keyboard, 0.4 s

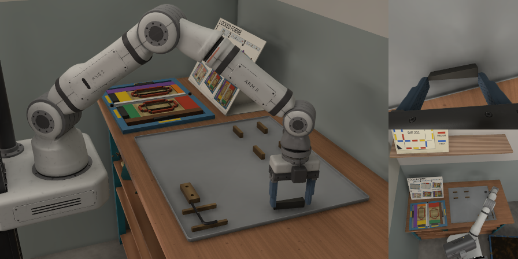R 236 659 967, -1 100 0, 99 1 13, 79. Base. Camera 692, 0 43 90, 100 1 0

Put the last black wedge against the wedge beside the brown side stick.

> a12 r52 w20 q1 x7
